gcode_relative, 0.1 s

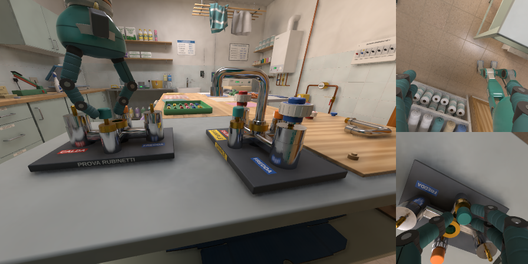R 499 -27 966, 0 6 -100, -20 98 6, 25, tips 0 -21 146, 12 20 147, -12 20 147. L 301 380 1116, 0 0 -100, 0 -100 0, 126, tips 0 75 145, 12 -74 147, -12 -74 147. Base. Head -30 20. Camera 184 -47 1013, 81 -47 -34, -50 -87 0

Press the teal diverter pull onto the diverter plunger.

T1 G91 G1 X0.0 Y0.0 Z4.5 A0.0 B0.0 C0.0 S24.5
